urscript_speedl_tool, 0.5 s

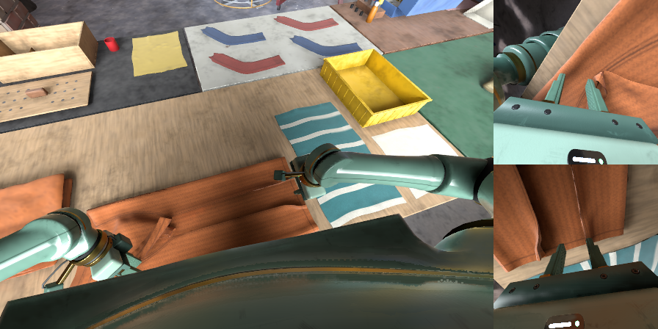R 152 544 238, -8 97 22, -29 -24 93, 40. L -277 548 4, 32 91 -27, -67 42 61, 40. Base. Camera 1391, 0 87 49, 100 0 0

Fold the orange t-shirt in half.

speedl(in_tool([0.071, 0.015, -0.037, 0.15, -0.02, 0.16]), a=5) # right
rq_move(163) # right
speedl(in_tool([-0.022, 0.018, -0.056, -0.08, 0.02, 0.39]), a=5) # left
rq_move(169) # left
set_base([0.000, 0.000, 0.000])
